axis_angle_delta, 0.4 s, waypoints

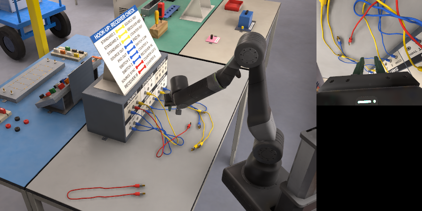R 486 213 140, 44 -14 -89, 31 95 0, 30. Camera -656 863 1136, 72 -36 -60, -44 -90 0

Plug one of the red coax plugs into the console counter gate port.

position: -1.9 -7.8 -8.5; rotation: -0.01 -0.01 -1.00 29.7
